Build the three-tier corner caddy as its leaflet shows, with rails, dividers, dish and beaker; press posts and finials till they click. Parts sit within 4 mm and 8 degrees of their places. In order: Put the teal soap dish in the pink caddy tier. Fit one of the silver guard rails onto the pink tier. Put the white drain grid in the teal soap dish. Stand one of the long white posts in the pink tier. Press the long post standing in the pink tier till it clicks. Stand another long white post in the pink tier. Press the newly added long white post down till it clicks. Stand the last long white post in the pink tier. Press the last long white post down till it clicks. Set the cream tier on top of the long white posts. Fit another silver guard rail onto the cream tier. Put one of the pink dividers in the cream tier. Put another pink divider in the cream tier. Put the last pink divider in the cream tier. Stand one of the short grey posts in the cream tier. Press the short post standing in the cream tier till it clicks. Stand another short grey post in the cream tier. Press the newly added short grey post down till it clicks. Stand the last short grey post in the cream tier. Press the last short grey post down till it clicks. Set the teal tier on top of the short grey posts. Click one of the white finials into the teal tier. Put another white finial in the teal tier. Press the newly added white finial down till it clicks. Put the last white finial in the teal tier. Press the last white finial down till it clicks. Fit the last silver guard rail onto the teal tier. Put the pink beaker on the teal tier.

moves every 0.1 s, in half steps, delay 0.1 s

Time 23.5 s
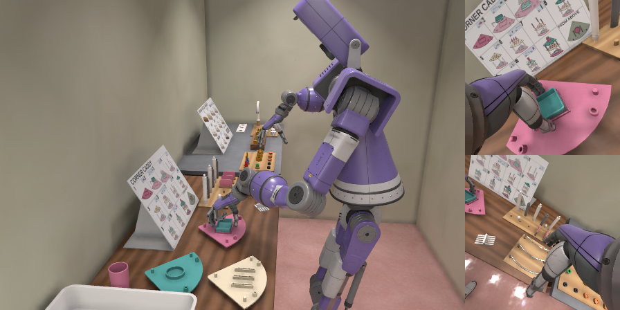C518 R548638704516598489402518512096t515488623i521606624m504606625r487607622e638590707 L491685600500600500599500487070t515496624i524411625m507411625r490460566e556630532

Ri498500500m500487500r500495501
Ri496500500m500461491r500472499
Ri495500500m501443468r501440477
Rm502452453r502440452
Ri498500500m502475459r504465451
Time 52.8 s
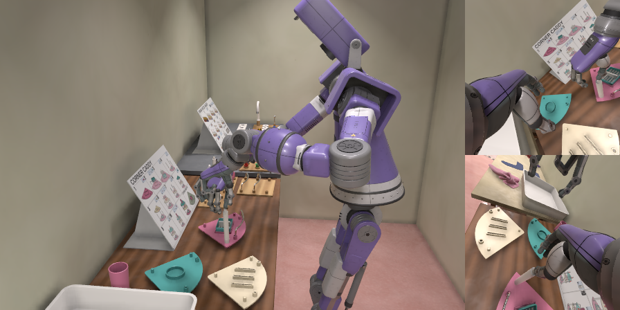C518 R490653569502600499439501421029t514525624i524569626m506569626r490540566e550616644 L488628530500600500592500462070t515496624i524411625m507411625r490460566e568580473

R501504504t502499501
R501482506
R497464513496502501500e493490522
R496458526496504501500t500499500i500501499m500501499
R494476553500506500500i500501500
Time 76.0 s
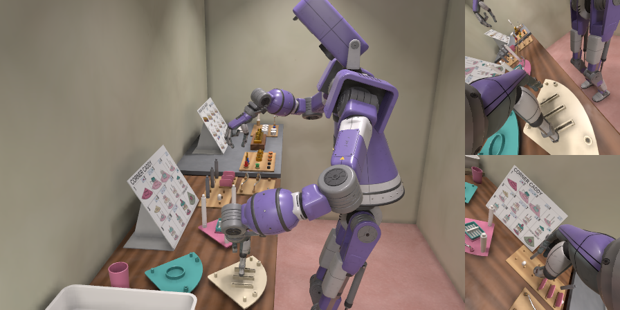C518 R506627669500600500401500488030t515524624i524569626m507569625r491541566e592598709 L508675519500600500487500401096t515512623i524394624m507394625r490460566e567600482

L498544499
L498546500t500493502i500502501m500503500
L500540502t500491501i500504501m500505500
L500528500i500504501
L500514500t500495500i500506500m500505500
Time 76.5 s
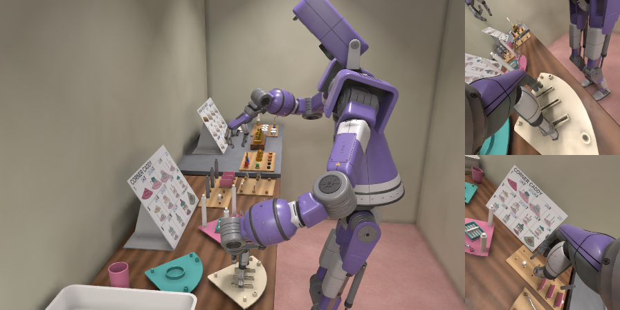C518 R506627669500600500401500488030t515524624i524569626m507569625r491541566e592598709 L507686519500600500487500401093t516505625i524397625m507398625r490460566e565607487

Lt499501500i500505500m500505500
Li500505500m500505500
Li500499500m500505500
Lm500505500
Lt500492502i500505501
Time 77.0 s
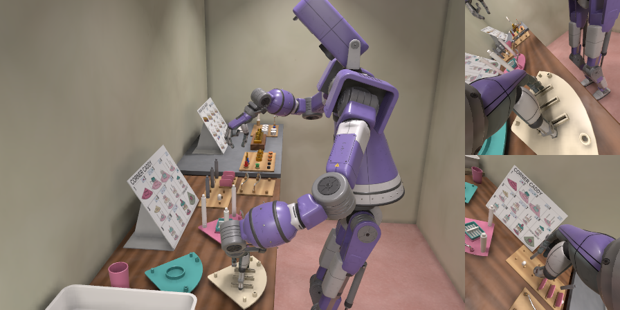C518 R506628669500600500401500488030t515524624i524569626m507569625r491541566e592598709 L507687519500600500487500401090t515507624i524401625m507402625r490460566e565607487

Lt501474502i499514501m499512500r500500498
Lt502457499i499522501m499519499r500500497
Lt502452496i499523500m499523498
L500502500i499523501r500500497
Lm500523498r500500497
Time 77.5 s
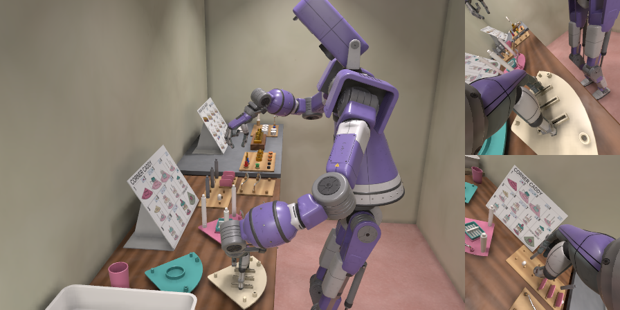C518 R506627669500600500401500488030t515524624i524569626m507569625r491541566e592598709 L507687519500600500487500401084t515503625i524404625m506403625r490460562e565607487

Li499524501
L500498500r500499497
L500478500e501482487
L500450500e504468474
L498416500m499524498r500499497e510452465
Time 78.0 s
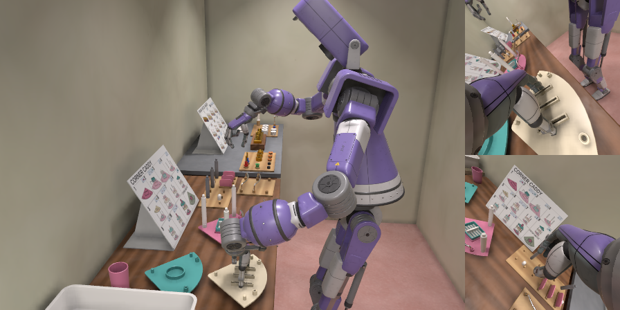C518 R506627669500600500401500488030t515524624i524569626m507569625r491541566e592598709 L507682519500600500487500401084t515503625i524404625m507403625r490459559e565603485

L500394508
L495380524
L494386545
L488404571
L483426594
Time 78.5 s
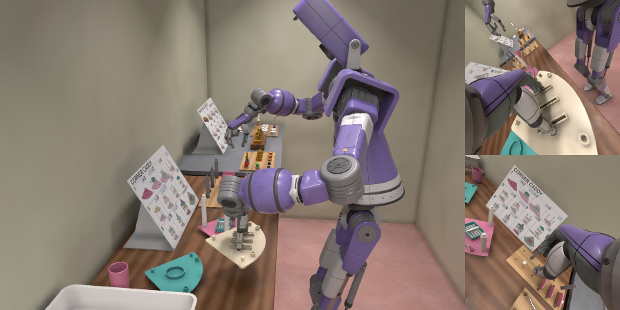C518 R506627669500600500401500488030t515524624i524569626m507569625r491541566e592598709 L506653529500600499487499401084t515503625i524404625m507403625r490458556e565592478

L480450609
R500500500 L479466620
L480476624
L480478626
L480478626t503455497i498524501r500499500e435526573
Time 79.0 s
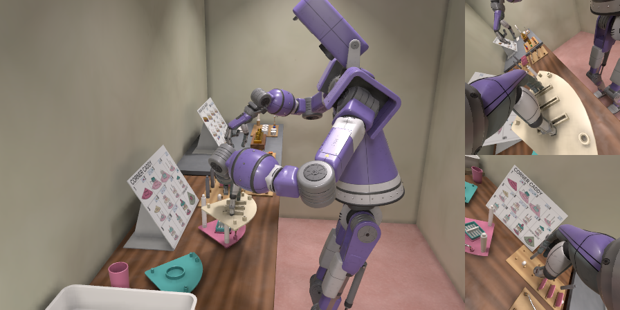C518 R506628669500600500401500488030t515524624i524569626m507569625r491541566e592598709 L500643561500600499487499401084t515503625i524404625m507403625r490458556e550601493

L480478624e436518579
L479480622e441516583
L480482616e448510586
L483490596e460506573
L487498577
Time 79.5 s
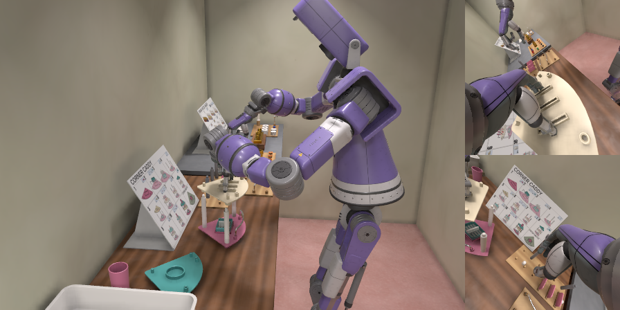C518 R506627669500600500401500488030t515524624i524569626m507569625r491541566e592598709 L495639591501600499487499401084t515503625i523404626m506404625r490457556e537604511

L493520543
L498530519
L501524504
L500506500
hold
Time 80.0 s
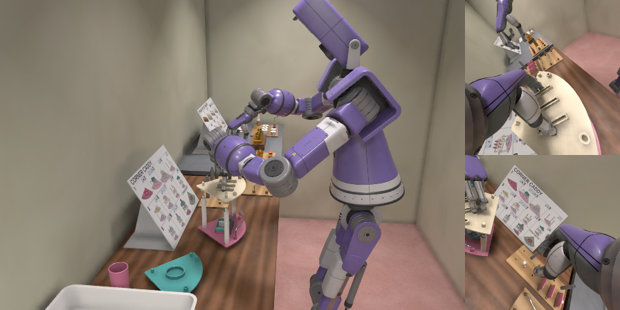C518 R506627669500600500401500488030t515524624i524569626m507569625r491541566e592598709 L494643600500600500487500401084t515503625i523404626m506404625r490457556e533607521

hold
hold
L500508500502500501500
L499516502
L499520502
L500518502
